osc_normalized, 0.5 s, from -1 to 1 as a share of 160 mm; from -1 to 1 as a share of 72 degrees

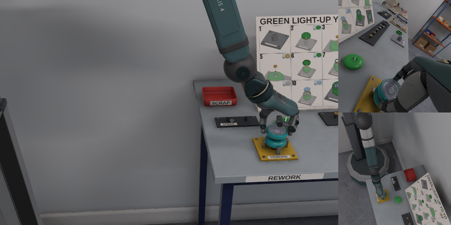R 676 -75 65, 6 13 -99, 94 -34 1, 34, tips 16 12 125, 15 77 125, 6 44 68. Camera 263 -808 627, 14 83 -53, 98 -17 -2

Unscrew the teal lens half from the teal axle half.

[-0.010, 0.016, -0.003, -0.547, -0.062, 0.611, 0.62, 0.000, 0.000, 0.000, 0.000, 0.000, 0.000, 0.000, 0.000, -0.020]
